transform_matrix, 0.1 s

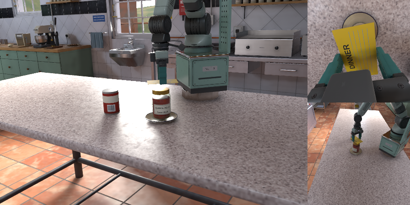R 276 304 1087, 0 0 -100, -14 -99 0, 76. Camera 547 1524 1353, -18 -94 -28, -98 20 -4
matrix: 0.991 -0.137 -0.003 0.276 -0.137 -0.991 0.004 0.304 -0.003 -0.004 -1.000 1.087; gripper: 0.076

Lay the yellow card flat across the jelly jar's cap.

matrix: 0.991 -0.137 -0.002 0.282 -0.137 -0.991 0.002 0.295 -0.002 -0.002 -1.000 1.074; gripper: 0.075
